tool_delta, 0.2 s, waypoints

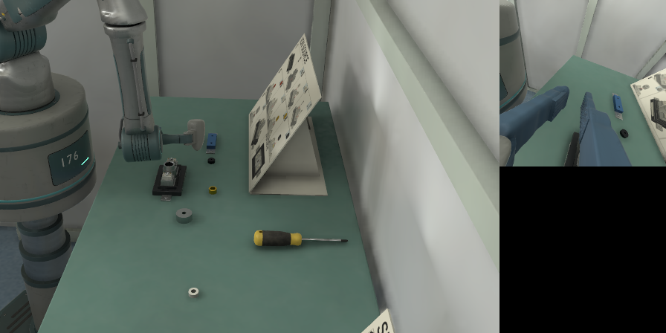R -220 677 1227, -6 40 91, 100 -2 7, 24. Camera 1601, 1 53 85, 100 -3 0

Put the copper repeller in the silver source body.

R509469536518500492500
